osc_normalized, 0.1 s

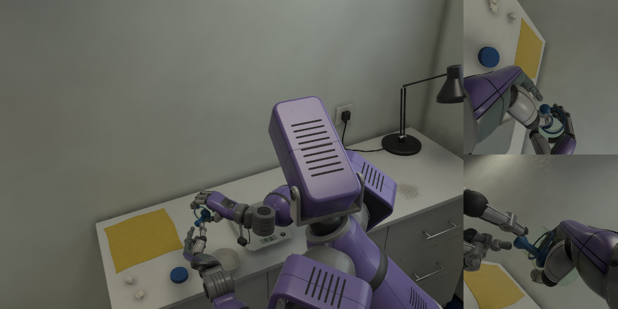R 517 -170 192, 79 -11 -60, 60 -2 80, 30, tips 15 22 123, 20 73 124, 4 62 124, -12 68 120. L 489 -97 195, 30 -89 34, -77 -1 64, 18, tips 15 -24 124, 15 -70 126, 6 -44 74, -10 -40 66. Camera -30 694 1078, 36 -75 -56, -92 -39 -7

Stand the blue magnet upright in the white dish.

[0.000, 0.000, 0.000, 0.000, 0.000, 0.000, 0.69, 0.000, 0.000, 0.000, 0.000, 0.000, 0.000, 0.000, 0.000, 0.000, 0.000, 0.000, 0.000, 0.001, -0.018, 0.003, -0.011, -0.008, -0.014, 0.62, 0.000, 0.000, 0.000, 0.000, 0.000, 0.000, 0.000, 0.000, 0.000, 0.000, 0.000, 0.000]
